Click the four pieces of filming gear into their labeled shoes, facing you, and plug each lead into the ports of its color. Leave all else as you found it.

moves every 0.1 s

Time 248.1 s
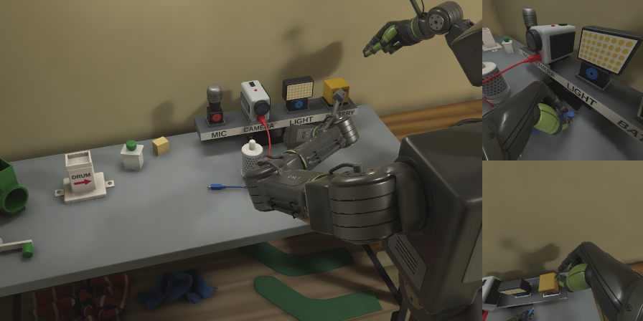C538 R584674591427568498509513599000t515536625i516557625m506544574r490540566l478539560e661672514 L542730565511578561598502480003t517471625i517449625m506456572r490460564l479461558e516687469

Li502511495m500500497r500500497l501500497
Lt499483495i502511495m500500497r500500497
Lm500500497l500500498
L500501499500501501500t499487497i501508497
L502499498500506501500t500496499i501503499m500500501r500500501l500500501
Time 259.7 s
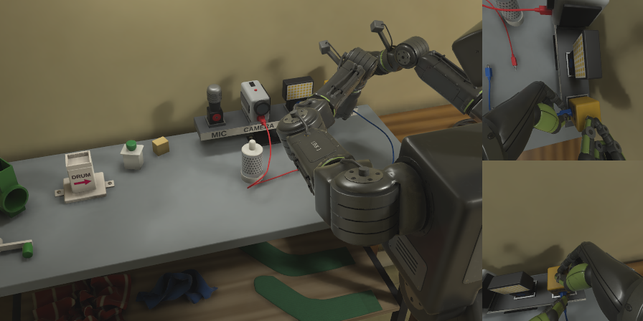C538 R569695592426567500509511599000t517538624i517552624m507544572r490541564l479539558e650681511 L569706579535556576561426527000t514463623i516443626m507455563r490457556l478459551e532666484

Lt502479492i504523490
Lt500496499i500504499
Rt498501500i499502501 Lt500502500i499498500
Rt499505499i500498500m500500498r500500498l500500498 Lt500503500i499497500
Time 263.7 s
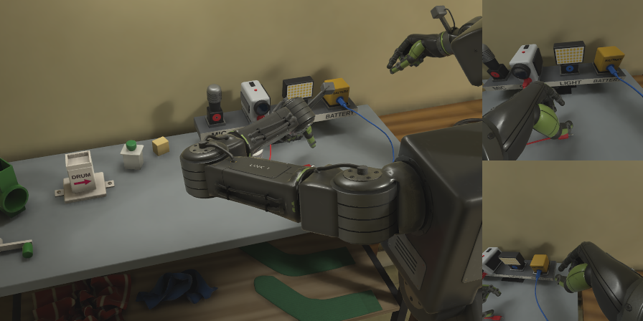C538 R599678578433574494492500600000t515536624i516558625m506544574r490540566l478539560e680679506 L543716547544587522550497413022t515479624i515427625m506457574r490460566l478461559e486665455

L494513477502514509500
L496512477502511507500
L499509482501508504500
L500504490501504502500
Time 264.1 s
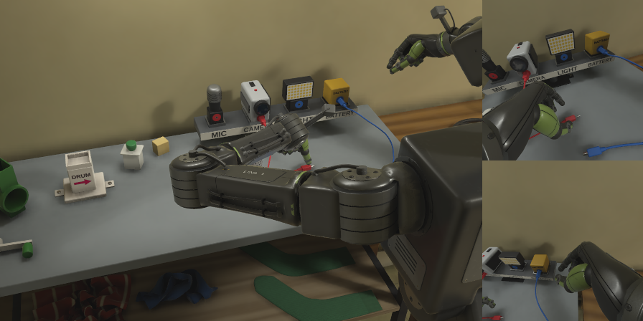C538 R599678578433574494492500600000t515536624i516558625m506544574r490540566l478539560e680679506 L541721538539590518536503407022t515479624i515427625m506457574r490460566l478461559e482666448

hold
hold
hold
hold
L501511499t501497500i500504500
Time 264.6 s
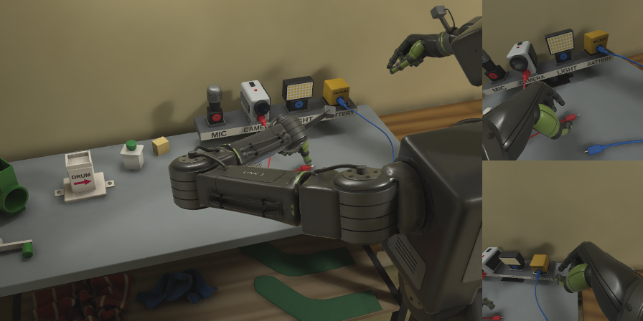C538 R599678578433574494492500600000t515536624i516558625m506544574r490540566l478539560e680679506 L541721538539590518536504407022t515479624i515427625m506457574r490460566l478461559e481666448

L502522499499500500500t501495500i500505500
L502523499i500505500
L501515500t500496500i500505500
L501508499t500497500i500505500
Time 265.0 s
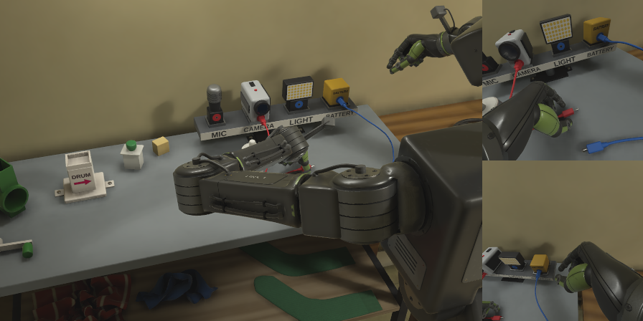C538 R599678578433574494492500600000t515536624i516558625m506544574r490540566l478539560e680679506 L542729538539590517536503407015t515475624i515432626m506457574r490460566l478461559e483671448

L500501499t500496500i500505500
Li500506500
Lt499496500i500506500
Lt499496500i501506500
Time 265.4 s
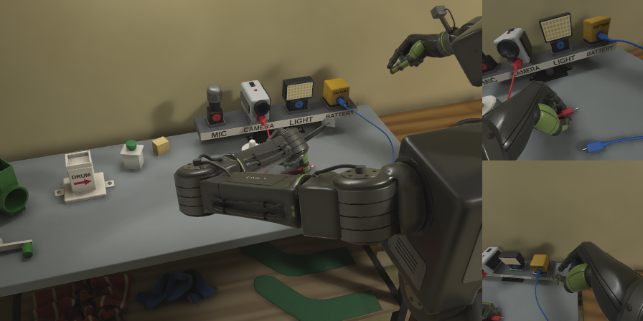C538 R599678578433574494492500600000t515536624i516558625m506544574r490540566l478539560e680679506 L542730538539590517536503407008t516471624i515440626m506457574r490460566l478461559e483671448

Lt499495500i501506500
Lt499495500i501506500
Lt499494500
Lt499495499i501505498
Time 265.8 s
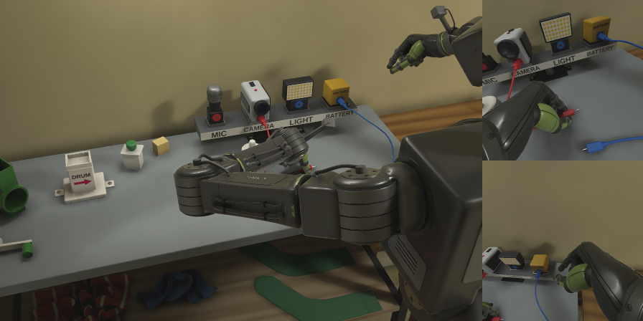C538 R599678578433574494492500600000t515536624i516558625m506544574r490540566l478539560e680679506 L542730538539590518536503407003t516469625i516444627m506457574r490460566l478461559e483671448

Lt500490497i502510496m500500498r500500497l501500498
Lt500485494i502515493m500500497
Lt500484494m500500497r500500497l501500497
Rt500493500i499506500 L500498499t500484495i503515495m500500497r500500497
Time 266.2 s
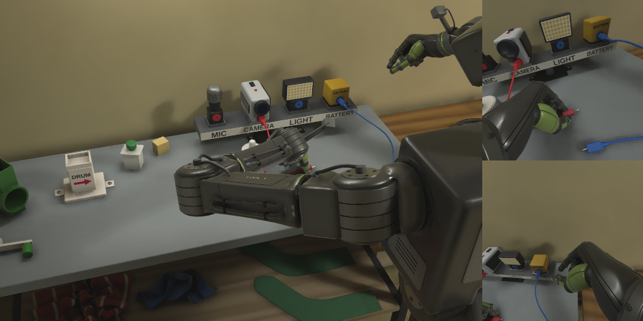C538 R599678578433574494492500600000t515536624i516558625m506544574r490540566l478539560e680679506 L542730538539590517536503407002t516468624i516446625m506457571r490460563l479461557e483671448

Rt500485500i499514500 L499487499500499500500i503515495m500500497l500500498e498491502
Rt500487500 L499473499500497499500t500487496i502514495m500500497r500500497l500500498e496485502
L499459500500493498500t501492498i500510496m500500497r500500497l500499498e495482502
L499450500499488497500t502493499i500509497m500500497l500499498
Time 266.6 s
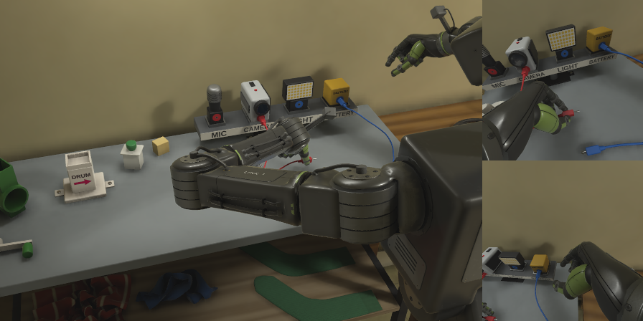C538 R599678578433574494492500600020t515522624i515571625m506544574r490540566l478539560e680679506 L541720538539590519541502409001t515467624i516445626m506456567r491460560l479460554e482666448

L497448500498484496500r499499498l500499498
L495450501498483495500t502490498m500499498
L492451502498483495500t502489497i502511496m500499498r500499498l500499499e501480508
R499500497 L490451502498483495500t502487496i502513495m500499498l500499499e502477509
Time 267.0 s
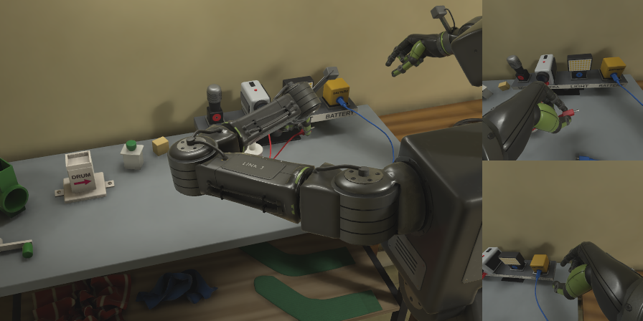C538 R599678578433574494492500600021t515521624i515572625m506544574r490540566l478539560e680679506 L539699539539588527562496421002t515468625i516445626m506456565r490459558l478459552e481658451

R494504489501499500500 L487452503498483495500t501492498i501508497r500499499e502478508
R488510478501498499500 L483456503497483495500e503479508
R481515467501497499500 L477462504497483496500m500500501
R477519460501497499500 L472470505498483496500t502492498r500499501l500500501
